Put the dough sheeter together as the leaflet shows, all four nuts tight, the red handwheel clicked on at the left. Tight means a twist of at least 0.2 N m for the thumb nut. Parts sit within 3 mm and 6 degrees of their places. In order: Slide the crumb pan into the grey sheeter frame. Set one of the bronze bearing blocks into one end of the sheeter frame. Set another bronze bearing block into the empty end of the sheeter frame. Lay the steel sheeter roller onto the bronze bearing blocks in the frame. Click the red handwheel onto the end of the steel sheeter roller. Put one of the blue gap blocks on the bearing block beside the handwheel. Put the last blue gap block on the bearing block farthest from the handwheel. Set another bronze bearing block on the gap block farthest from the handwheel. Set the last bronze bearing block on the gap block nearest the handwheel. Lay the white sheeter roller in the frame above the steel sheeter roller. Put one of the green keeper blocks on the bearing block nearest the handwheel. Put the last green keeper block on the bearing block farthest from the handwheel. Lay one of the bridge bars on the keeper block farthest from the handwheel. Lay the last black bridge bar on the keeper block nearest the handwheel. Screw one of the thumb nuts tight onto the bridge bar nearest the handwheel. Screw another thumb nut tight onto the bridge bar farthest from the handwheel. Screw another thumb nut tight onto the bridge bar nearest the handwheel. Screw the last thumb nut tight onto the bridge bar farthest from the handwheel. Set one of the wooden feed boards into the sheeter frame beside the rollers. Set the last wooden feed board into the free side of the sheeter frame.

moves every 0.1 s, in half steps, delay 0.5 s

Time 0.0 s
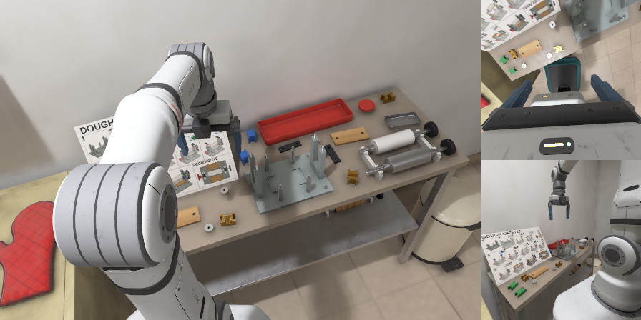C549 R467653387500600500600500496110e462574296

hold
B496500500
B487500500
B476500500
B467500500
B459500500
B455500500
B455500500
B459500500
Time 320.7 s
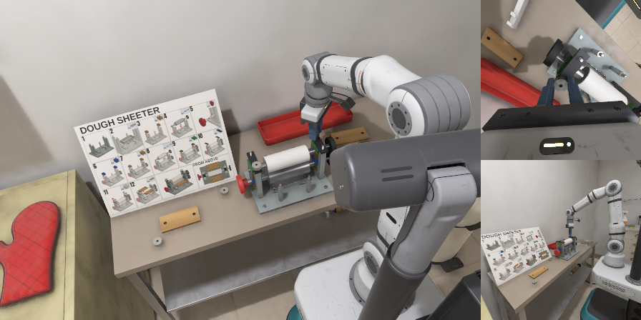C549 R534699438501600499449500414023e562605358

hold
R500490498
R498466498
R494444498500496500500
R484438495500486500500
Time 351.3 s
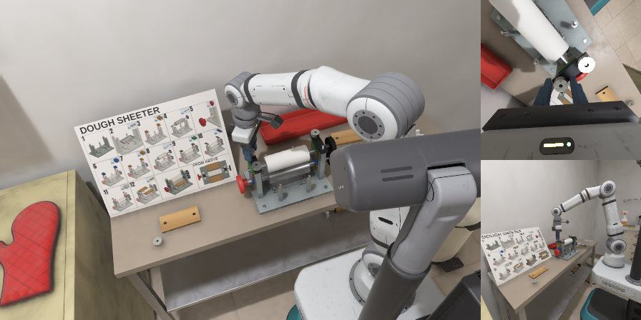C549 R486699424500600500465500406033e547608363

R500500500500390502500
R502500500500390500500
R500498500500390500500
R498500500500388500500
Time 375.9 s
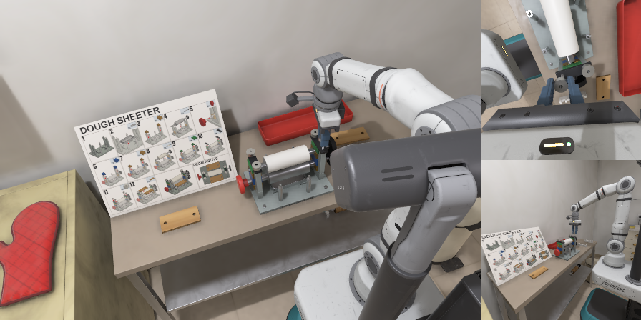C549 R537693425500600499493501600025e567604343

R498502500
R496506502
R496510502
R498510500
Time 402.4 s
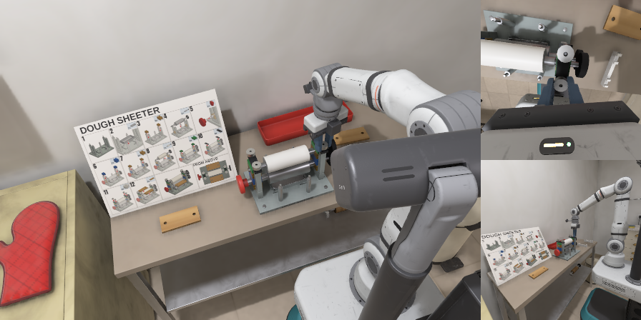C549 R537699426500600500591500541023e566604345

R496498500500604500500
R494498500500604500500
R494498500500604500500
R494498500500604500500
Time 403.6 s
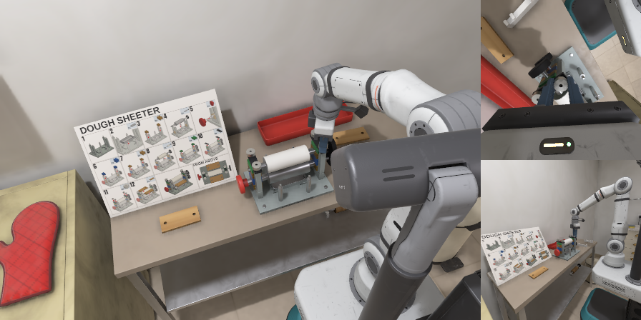C549 R537699426500600499466499406023e566604345

R498500500500500500500
hold
hold
hold
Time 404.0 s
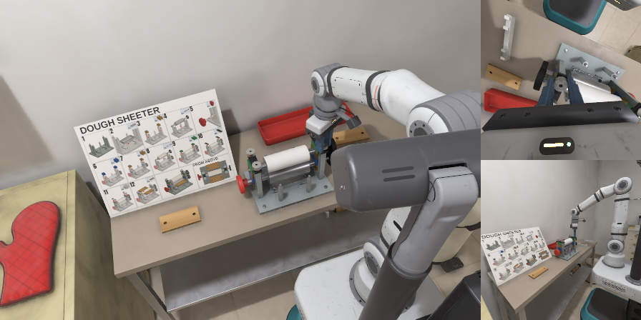C549 R537699426500600499428500431023e566604346

R500500500
hold
hold
hold
R500500500500500500510
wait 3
R500500500500490500500
R498498500502450502500
R496498502502412502500
R496498500500394500500
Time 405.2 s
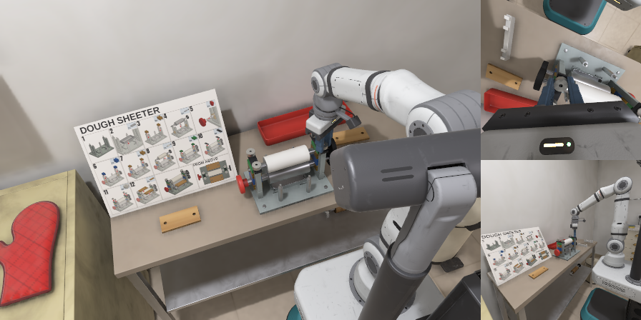C549 R537699426500600499428500431029e566604346

R498500500500390500500
R500500500500388500500
R500500500500390500500
R500500500500390500500
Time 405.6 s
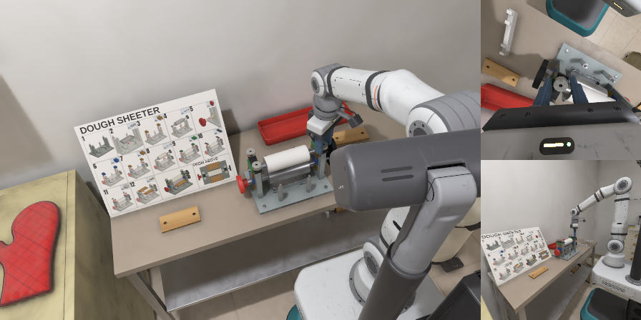C549 R537699426500600500440499420033e566604345

R500500500500390500500
R500500500500390500500
R500500500500388500500
R500498500500388500500
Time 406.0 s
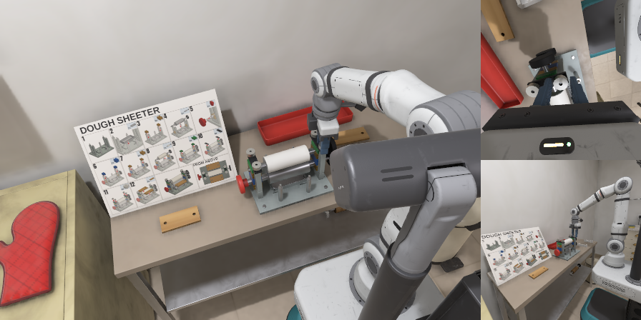C549 R537699426500600500518500402033e566604345

R500498500500390500500
R500500500500390500500
R500500500500390500500
R500500500500390500500
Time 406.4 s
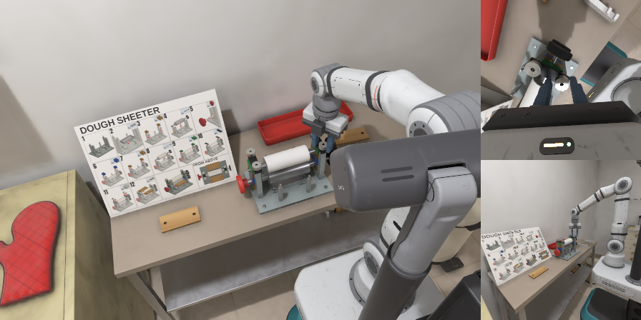C549 R537699426500600500585500447033e566604345

R500500500500390500500
R500500500500390500500
R500500500500390500500
R500500500500390500500
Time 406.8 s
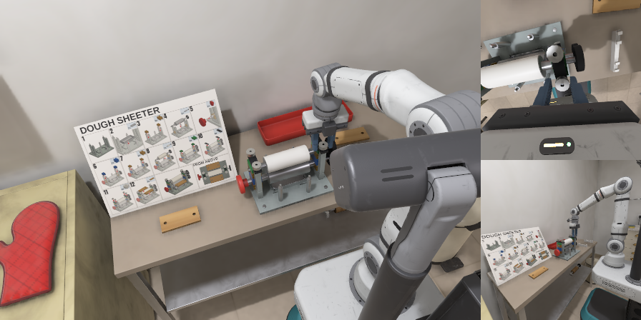C549 R537699426500600499596501527033e566604345

R502500500500388500500
R502500500500388500500
R500500500500390500500
R498500500502390500500
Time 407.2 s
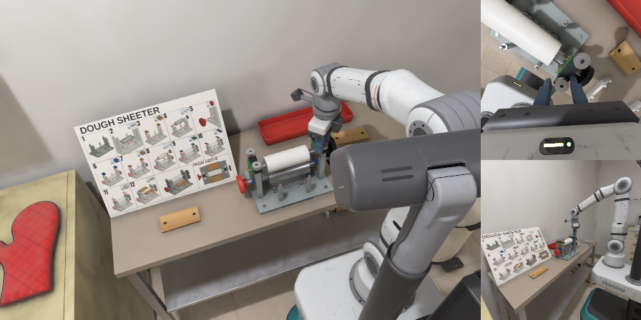C549 R537699426500600499544501590033e566604346

R500498500502390500500
R500498500500390500500
R500500500500400500500
R500500500500440500500
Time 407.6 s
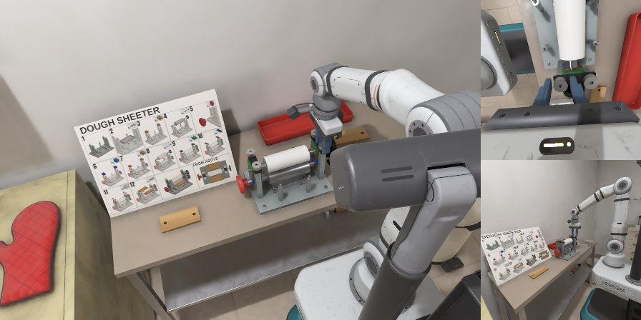C549 R537699426500600499463501593033e566604346

hold
R500500500
R500500500500500500467
hold
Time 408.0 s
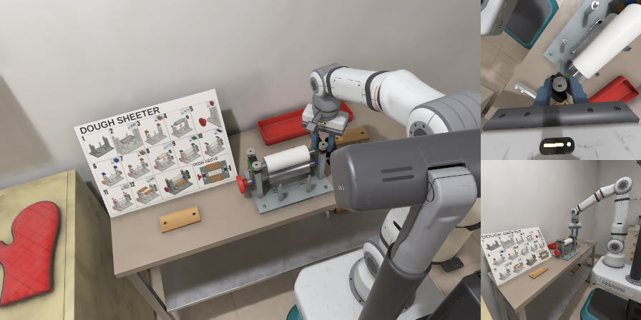C549 R537699426500600500406500535033e566604345

R500500500
hold
R496500502500500502500
hold
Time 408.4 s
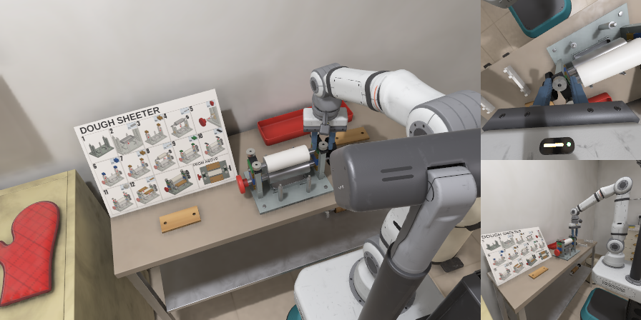C549 R537699426500600500400500509033e566604345

hold
hold
R496500502500544502500
R496500502500588500500
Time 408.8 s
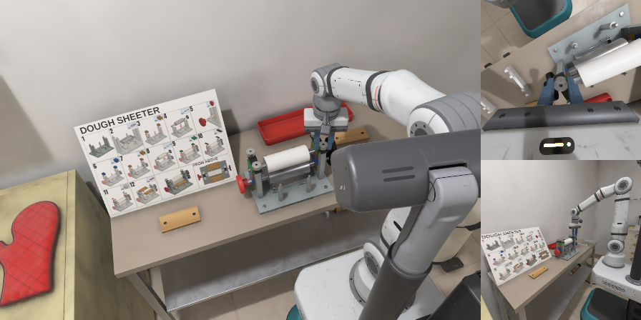C549 R537699425500600500400500509023e566604345

R496500502500604500500
R496500502500604500500
R496500502500606500500
R496500502500606500500
R496500500500606500500
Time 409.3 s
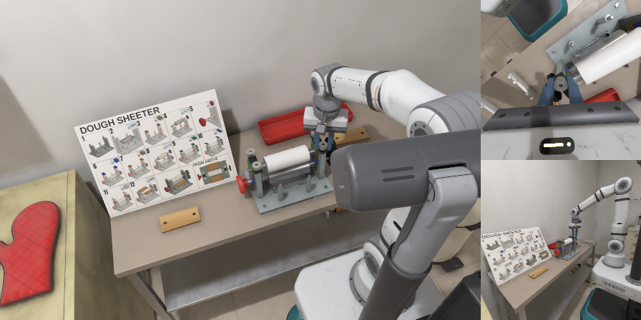C549 R537699425500600499405501531023e566604345

R498500500500606500500
R498500500500606500500
R498500500500606500500
R498500500500606500500
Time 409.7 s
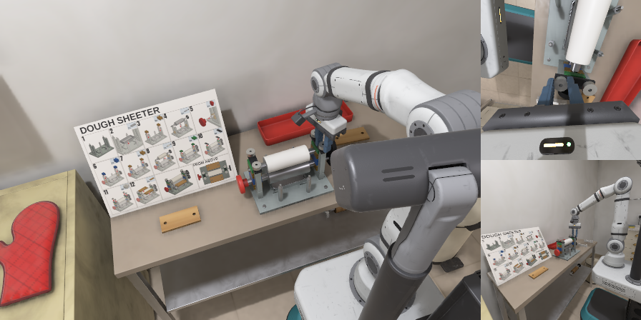C549 R537699426500600499454501589023e566604346

R496500500500604500500
R496500500500604500500
R496500500500606500500
R496500500500606500500
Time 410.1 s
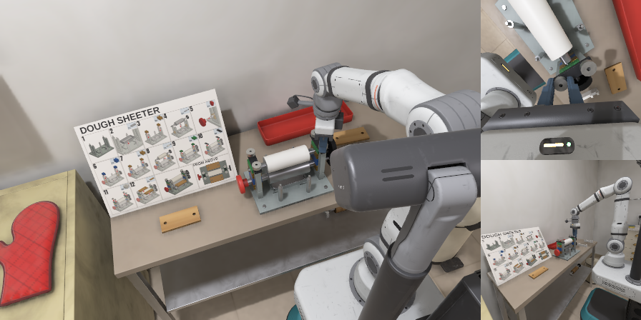C549 R537699426500600499540501592023e566604346

R496500500500606500500
R496500500500606500500
R496500500500606500500
R496500500500606500500
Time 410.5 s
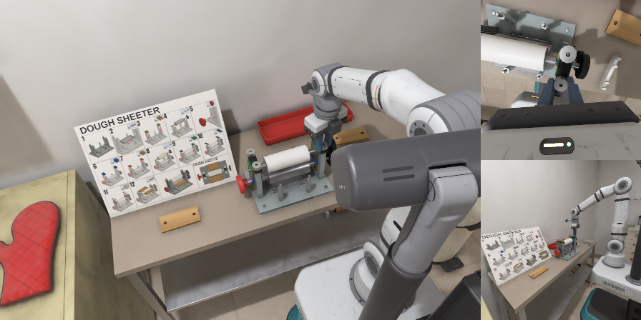C549 R537699426500600499589501546023e566604346

R496500500500606500500
R496498500498606500500
R494498500498602500500
R494498500500584500500
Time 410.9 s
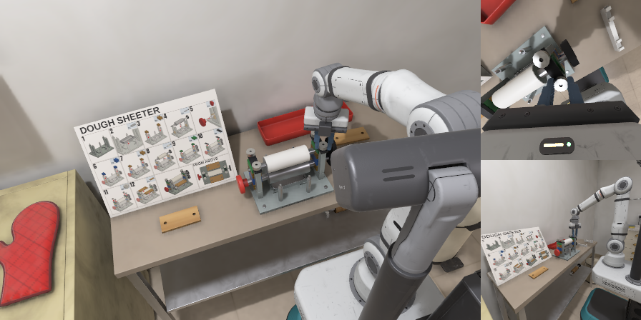C549 R537699426499600500595500470023e566604345

R494498500500568500500
R494498500500560500500
R494498500500556500500
R494498500500556502500
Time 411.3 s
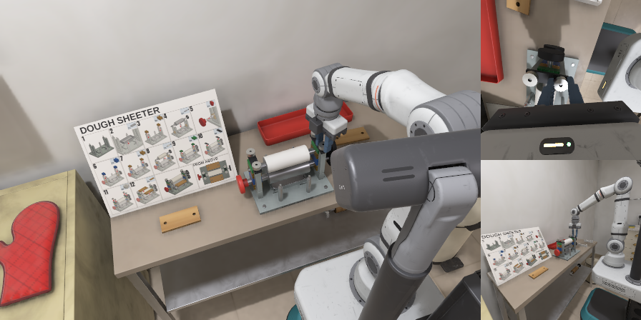C549 R537699426500600500546500411023e566604345

R494498500500558502500
R494498500500558500500
R494498500500558500500
R494498501500558502500
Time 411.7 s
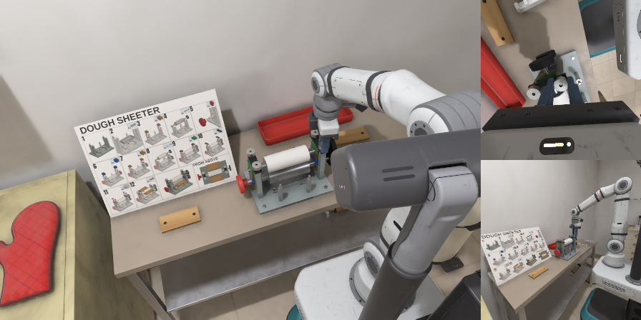C549 R538699426500600500498500400023e566604345

R494498501500556502500
R498500500500488500500
hold
hold
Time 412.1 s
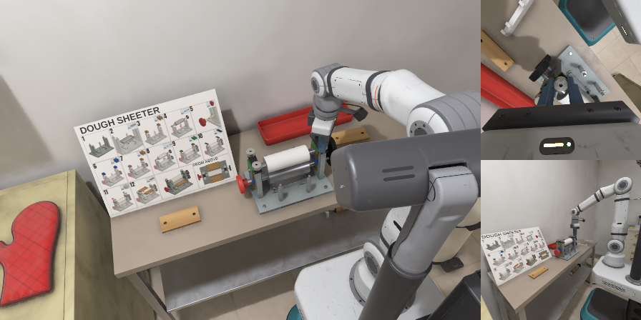C549 R537699426501600499457500410023e566604345

hold
hold
R500500500500498500513
hold
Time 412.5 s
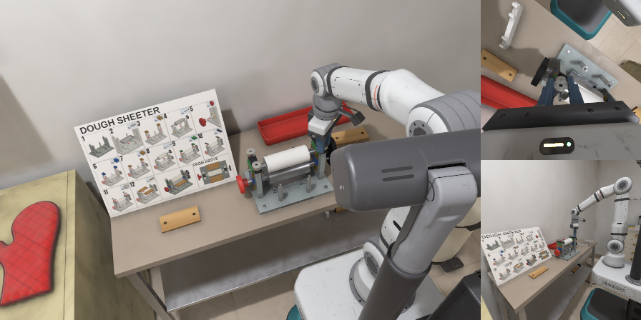C549 R537699426501600499447500415023e566604346

hold
R500500500500500500500
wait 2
R500494500
R500476500
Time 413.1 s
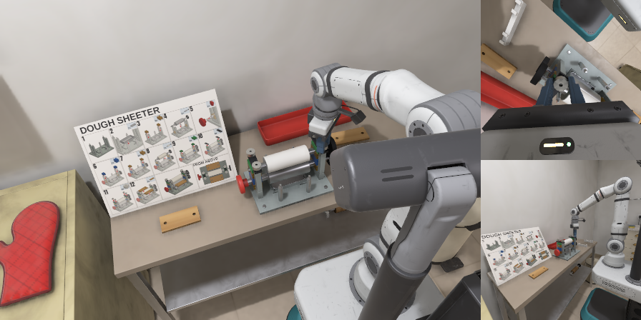C549 R537699426501600499448500414036e566604346

R507462509500498500500
R527468534500488500500
R545486562500478500536
R554510577500472500500
R556526579500468500500
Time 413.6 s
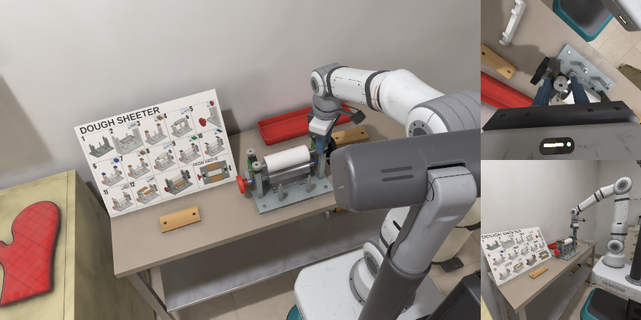C549 R537698426501600499448500414036e566604345

R554536577502466500500
R552542575502466500500
R550546570502466498500
R548554568500466498500
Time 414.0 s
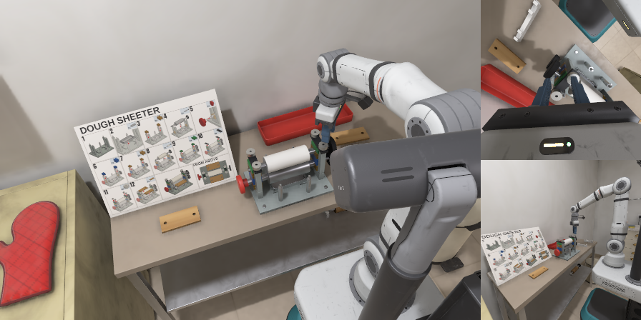C549 R543693433500600499456500410038e565604348

R547560566500466500500
R543566562502466500500
R536572551502468500500
R529572539502472500500
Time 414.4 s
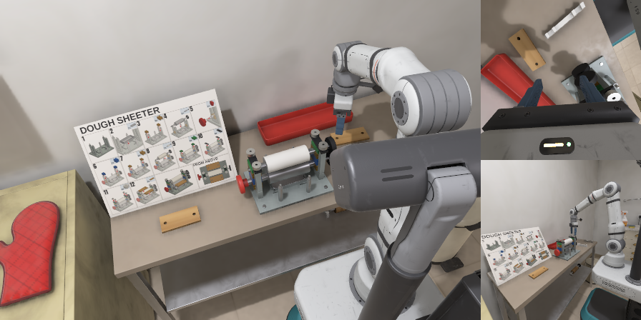C549 R554700449500600500479500402072e564606364

R516560525502482500500
R507540511
R502520502
hold
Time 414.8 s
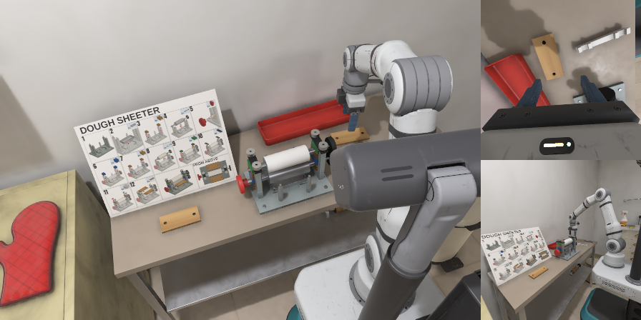C549 R564713464500600499505500400072e566611381

hold
hold
hold
R500514500
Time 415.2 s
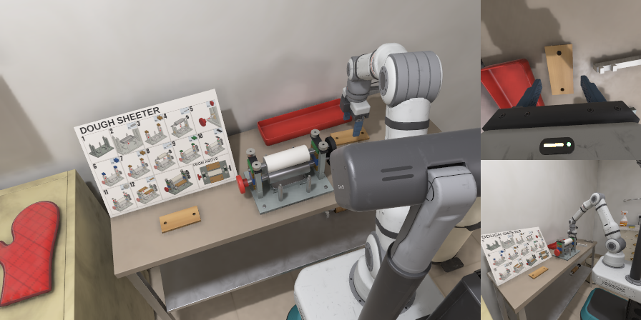C549 R568726470499600500519500402072e567616392

R500532500
R502540500
R502540498
R500534498
R500524500
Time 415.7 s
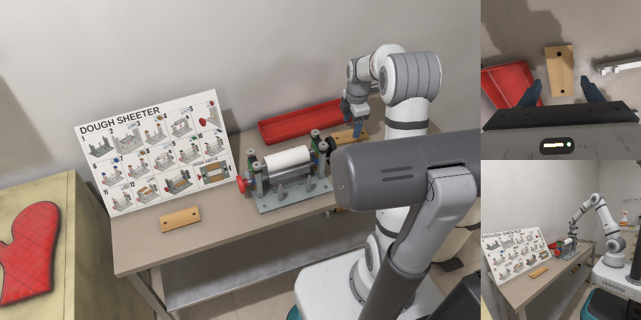C549 R569726470500600500518500402072e567616392

R500512500
R500504500
R500504500500500500460
R500504500500500500460
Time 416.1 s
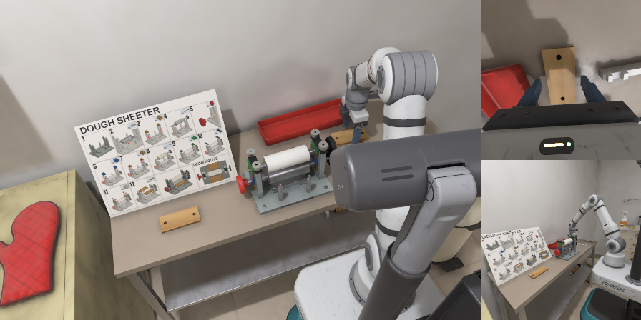C549 R569734470500600500518500402072e568618396

R500504502502500500460
R500504500500500500460
R500504500500500500490
R500504502502500500490
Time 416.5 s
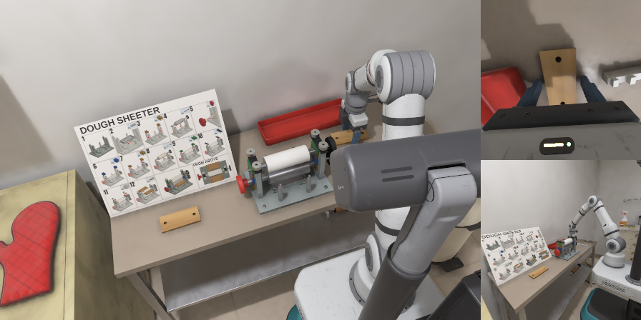C549 R569737470500600500518500402072e568619398

R500504502502500500490
R500504502500500500500
hold
hold
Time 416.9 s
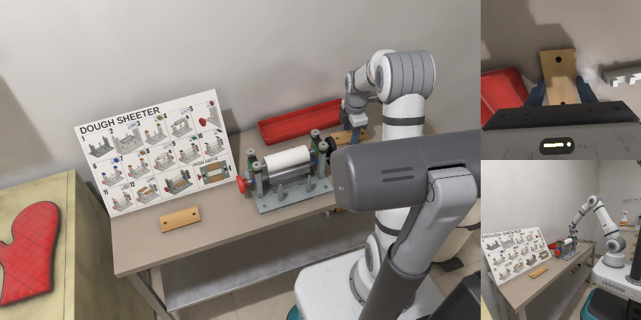C549 R569737469500600500518500402055e568620398

R500504500
hold
hold
R496480498
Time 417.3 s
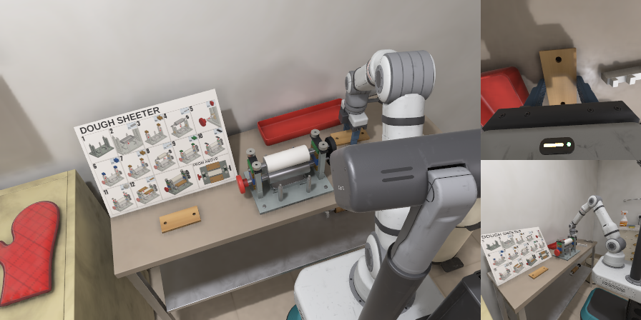C549 R569737470500600500519500402055e568619398

R486456495
R461434489496498500500
R437428481492496499500
R420432475488496497500
R414438473488496497500
R410446470488494499500
R408450468486494499500
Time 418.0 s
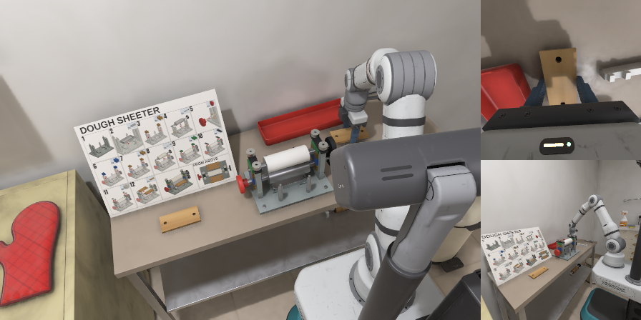C549 R567733469500600500518500402055e567618395

R406456466486496499500
R405460464488496499500
R403466460488494497500
R403472458488494497500
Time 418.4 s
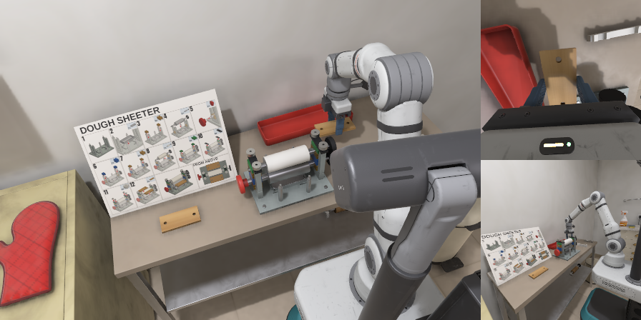C549 R551718464502600493521493403055e561614388

R406486454488496499500
R412502448488496499500
R436528448490496499500
R464546455494498500500
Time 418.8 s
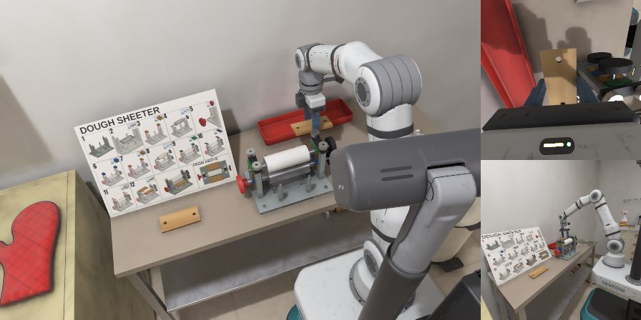C549 R531708457504599484525484404055e554613385

R489542469
R499530484
R502516494
hold
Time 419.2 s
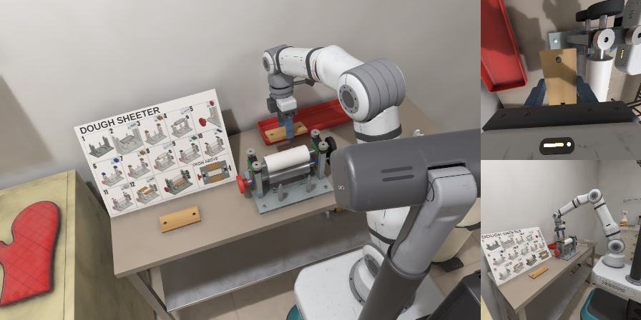C549 R511705447507597476528475407055e546614384

hold
hold
R502502500
R506504500500500498500
